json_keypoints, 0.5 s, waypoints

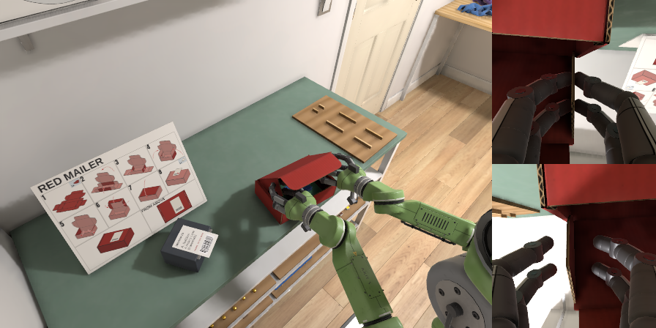R 554 -133 921, 95 -14 -28, 16 99 3, 44, tips 19 -30 147, 18 30 146, -18 30 147, -18 -30 146. L 581 70 922, 96 -9 -28, 8 100 -4, 0, tips 18 5 145, 18 -8 146, -18 -7 146, -18 6 146. Base. Camera 161 537 1703, 53 -43 -73, -63 -77 0
{"right": {"points": [440.3, -115.4, 955.0, 549.1, -164.1, 920.4, 559.3, -101.3, 922.5], "thumb": [18.5, -30.1, 146.6], "index": [18.4, 29.6, 146.4], "middle": [-18.4, 29.8, 146.8], "ring": [-18.4, -29.8, 146.4]}, "left": {"points": [466.3, 81.1, 955.5, 581.8, 80.3, 921.7, 580.2, 60.4, 922.5], "thumb": [18.5, 5.0, 145.4], "index": [18.4, -7.6, 145.6], "middle": [-18.4, -6.9, 145.9], "ring": [-18.4, 5.8, 145.7]}, "base": [0.0, 0.0, 0.000]}

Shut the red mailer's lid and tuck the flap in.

{"right": {"points": [397.2, -122.6, 968.5, 503.6, -176.1, 933.4, 516.4, -113.5, 935.0], "thumb": [18.5, -29.9, 146.6], "index": [18.4, 29.5, 146.0], "middle": [-18.4, 30.2, 146.1], "ring": [-18.4, -30.3, 146.3]}, "left": {"points": [466.2, 80.9, 955.0, 581.9, 80.1, 921.6, 580.3, 60.2, 922.3], "thumb": [18.5, -14.9, 133.5], "index": [18.4, 19.4, 129.6], "middle": [-18.4, 22.5, 127.1], "ring": [-18.4, -21.8, 127.9]}}
